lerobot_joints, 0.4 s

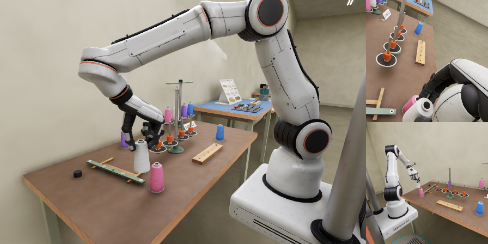R joints -47 24 90 -64 116 117, 484 275 209, 16 -3 -99, -20 -98 0, 36, tips 21 34 177, 34 91 178, 9 92 178, -14 60 80, -31 60 72. Torso joints 438. Base. Camera -11 640 458, 62 -73 -27, -76 -65 3
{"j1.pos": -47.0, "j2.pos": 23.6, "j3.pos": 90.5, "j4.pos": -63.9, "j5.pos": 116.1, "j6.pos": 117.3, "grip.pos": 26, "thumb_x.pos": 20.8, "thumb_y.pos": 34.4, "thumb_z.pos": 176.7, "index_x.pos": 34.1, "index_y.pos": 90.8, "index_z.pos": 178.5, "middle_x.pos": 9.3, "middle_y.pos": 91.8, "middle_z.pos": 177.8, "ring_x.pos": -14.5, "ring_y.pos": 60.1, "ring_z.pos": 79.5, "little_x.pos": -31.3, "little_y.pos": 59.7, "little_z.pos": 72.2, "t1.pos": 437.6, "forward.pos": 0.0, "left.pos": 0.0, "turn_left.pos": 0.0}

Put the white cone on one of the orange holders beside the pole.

{"j1.pos": -37.4, "j2.pos": 23.4, "j3.pos": 82.7, "j4.pos": -71.6, "j5.pos": 128.0, "j6.pos": 107.8, "grip.pos": 15, "thumb_x.pos": 22.8, "thumb_y.pos": 51.4, "thumb_z.pos": 172.8, "index_x.pos": 32.4, "index_y.pos": 81.0, "index_z.pos": 175.7, "middle_x.pos": 8.7, "middle_y.pos": 85.6, "middle_z.pos": 176.0, "ring_x.pos": -14.3, "ring_y.pos": 60.0, "ring_z.pos": 79.9, "little_x.pos": -30.8, "little_y.pos": 59.7, "little_z.pos": 72.1, "t1.pos": 437.6, "forward.pos": 0.1, "left.pos": 0.1, "turn_left.pos": 0.0}
